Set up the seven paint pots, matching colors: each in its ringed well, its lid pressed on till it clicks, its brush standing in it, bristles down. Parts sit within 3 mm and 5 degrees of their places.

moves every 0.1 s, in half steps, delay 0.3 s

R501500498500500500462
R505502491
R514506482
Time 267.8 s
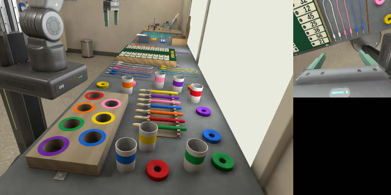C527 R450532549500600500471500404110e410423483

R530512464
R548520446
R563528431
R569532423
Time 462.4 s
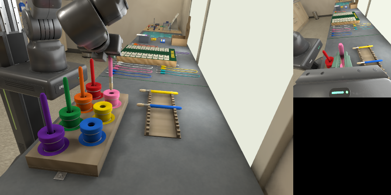C527 R475540403509550586600500490011e440437404

hold
R501500503
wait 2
R498498504
hold
R498500504500500500509
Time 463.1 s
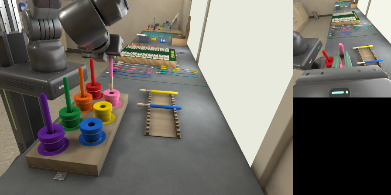C527 R475540404508550586600500490011e440437404

R499512502
R499526502
R499546502
R499562502
R499568502500500500509
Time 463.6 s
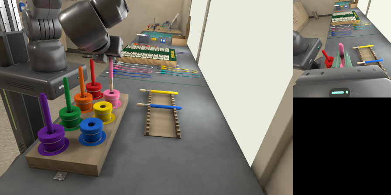C527 R475543404508550586600500490012e441438403

R497562501
R497546501
R498530504498500499509
R498516504
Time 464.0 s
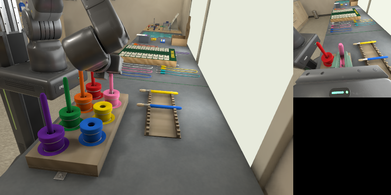C527 R475556404508550586600500490012e448446396

R499508502
hold
R499500502499500502522
hold
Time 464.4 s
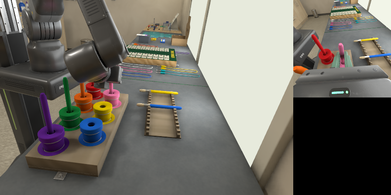C527 R475561404508550586600500490013e450449394

hold
hold
hold
hold
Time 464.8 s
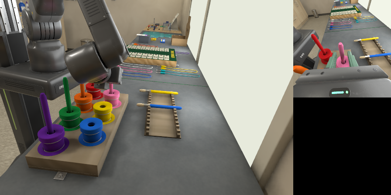C527 R475561404508550586600501490035e450449394

R498496490
R497490476
R494470468
R494446468
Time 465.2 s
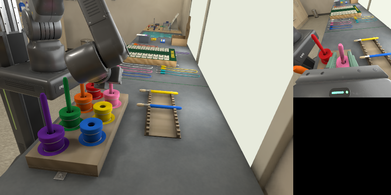C527 R475561403508550586600501490035e450449393

R499420472
R507406481499502502500
R530414495495506506500
R552436509491510513500
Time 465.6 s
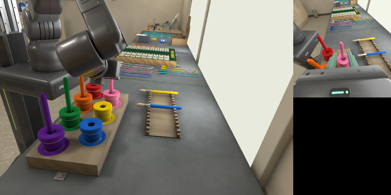C527 R474550395508550586600500490035e444445395

R577462524484518523500
R592486535475528535500
R597502544471532539500
R595510547467534542500
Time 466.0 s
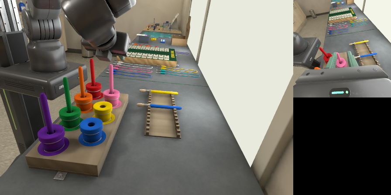C527 R485536396509558581598510482035e442437405

R592512552467534542500
R588512557469534542500
R580514562469536542500
R574514570467536542500
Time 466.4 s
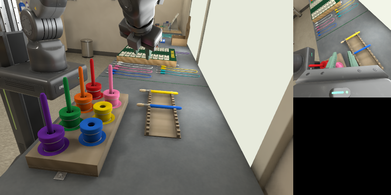C527 R506538406506577563584531455035e448435419

R564512576466534543500
R554512582469534542500
R542516585471534539500
R528522580472532537500
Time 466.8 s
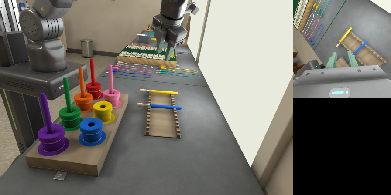C527 R523541421491590542557539428035e458437432

R517546567471532539500
R509572552471532539500
R503594533473530540500
R499600520474530536500
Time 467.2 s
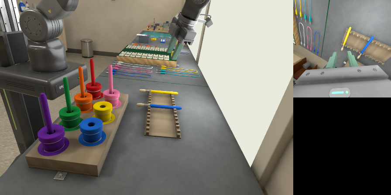C527 R530547438472593526526533409035e469444445

R496598512480522526500
R496588507487512516500
R496564503495506506500
R498540499
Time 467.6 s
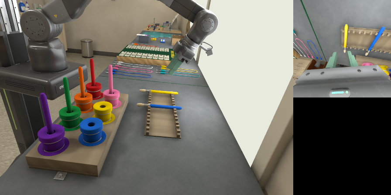C527 R531568443453587516499518402035e485461450

R496516498
R498504499
hold
hold
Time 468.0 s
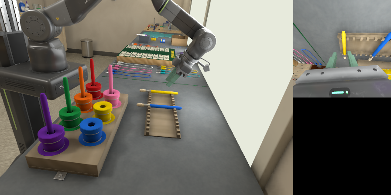C527 R530578444450586515496515401035e490468451

hold
hold
R497498496
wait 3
R498510499
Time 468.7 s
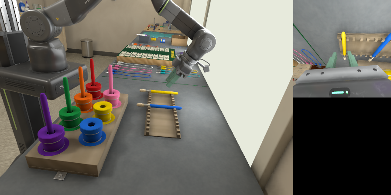C527 R530578443451586515496515401035e489468450

R498526499
R498542499502502501500
R498550499
R498542499
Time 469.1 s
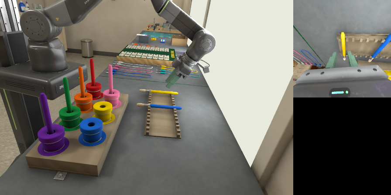C527 R530581443451586515496515401035e490470450

R498528499
R498512499
hold
hold
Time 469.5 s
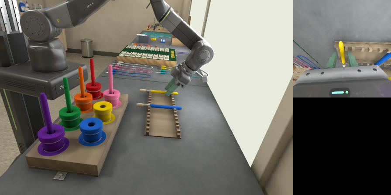C527 R530590443450585516495516401035e494476450

R498498499498500499466
hold
R498498499500500500500
hold
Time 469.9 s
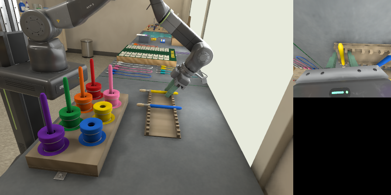C527 R530591443451586516495516401035e494476450

hold
hold
hold
hold
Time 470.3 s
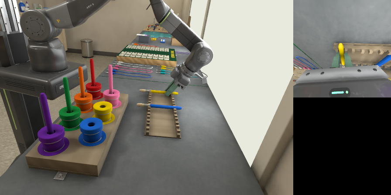C527 R530591443451585516495516401012e494476450

R497486501
R498470499
R491444491502496496500
R482426482507492490500
R470422466519482476500
R460430452528470463500
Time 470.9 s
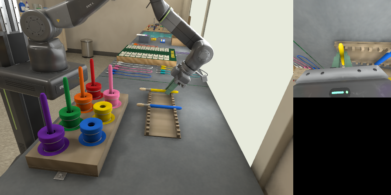C527 R530586443451586516496516401011e491471450

R453438442533464454500
R449446442537462451500
R447454441537462451500
R448458439535460450500
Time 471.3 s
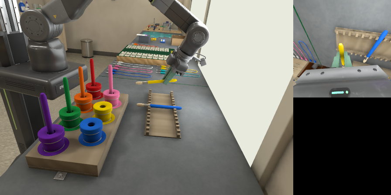C527 R524571435467591523517530406011e476451441

R445458440535460450500
R443456441537460451500
R443454441537460450500
R443454441537460450500
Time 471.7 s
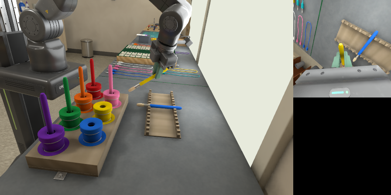C527 R513561422492590542555539426011e460439428

R443454441537460450500
R441454440537460451500
R437454438534462452500
R433454438532464456500
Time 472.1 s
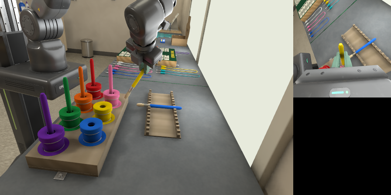C527 R500551409508575566586529457011e450438413

R429456432523474469500
R430462427512488486500
R433476434503496495500
R444490444
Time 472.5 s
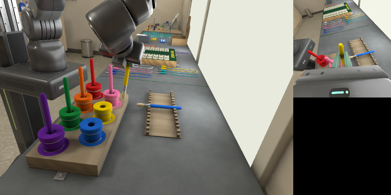C527 R487541394509553584599504487011e445443399

R465506464500498500500
R481516484
R493514496
hold
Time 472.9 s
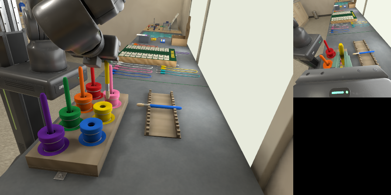C527 R474537380509550586599500490011e439444392

hold
hold
hold
hold
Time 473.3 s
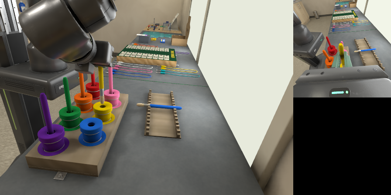C527 R472540379508550586600500490011e440445391

R500498504
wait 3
R498512504500500500509
R498528504
R499548502
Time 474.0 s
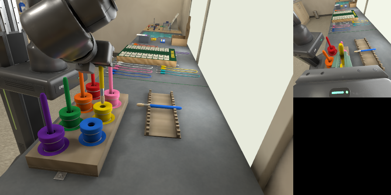C527 R473540379508550586600500490011e440445391

R499562502
R499566502500500500509
R499560502498500499509
R498546504
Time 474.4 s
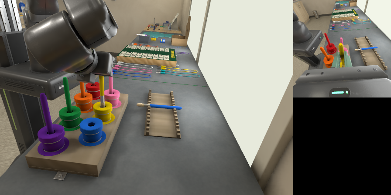C527 R472549379508550586600500490012e443450386

R498530504
R499516502499500502509
R499508502
hold
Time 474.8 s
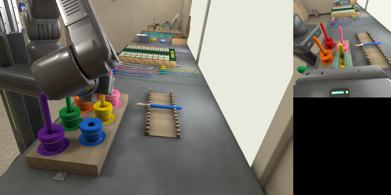C527 R473560379508550586600500490012e446456382

R499502502498500499521
hold
hold
hold
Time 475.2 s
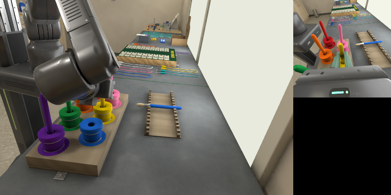C527 R473561379508550586600500490033e446457382

hold
hold
R498494490
R497488476
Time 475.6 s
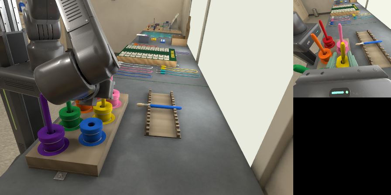C527 R473561379508550586600500490034e446457382

R494468468
R497446467
R508430477
R523428490500502500500
R552440504495508504500
